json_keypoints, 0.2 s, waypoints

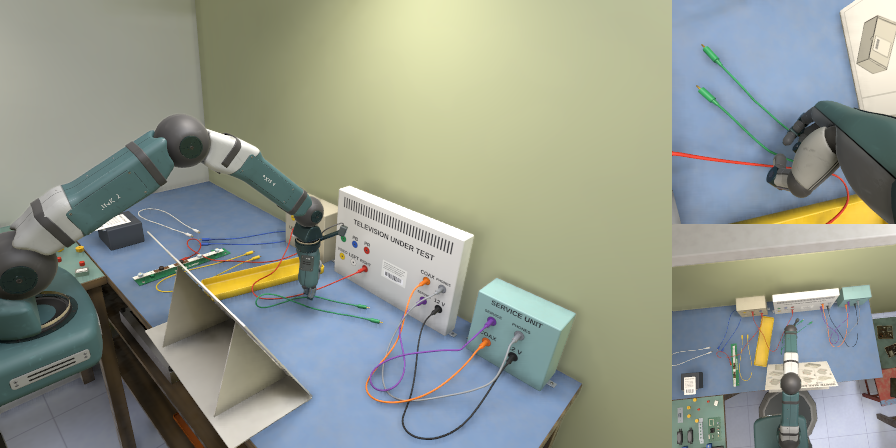R 676 -54 57, 49 35 -80, -65 -46 -60, 8, tips 18 31 106, 18 64 107, 6 43 74. Base. Camera 13 -795 720, 63 64 -43, 73 -68 5
{"arm": {"points": [616.9, -95.3, 152.8, 685.2, -47.0, 65.6, 667.0, -60.0, 48.7], "thumb": [17.5, 30.5, 106.3], "index": [17.7, 63.7, 107.5], "middle": [6.0, 43.3, 73.6]}, "base": [0.0, 0.0, 0.000]}

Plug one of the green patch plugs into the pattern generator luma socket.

{"arm": {"points": [616.9, -95.2, 155.6, 684.9, -46.8, 68.3, 666.7, -59.9, 51.4], "thumb": [17.7, 30.2, 106.7], "index": [17.4, 63.4, 107.4], "middle": [5.7, 43.2, 73.4]}}
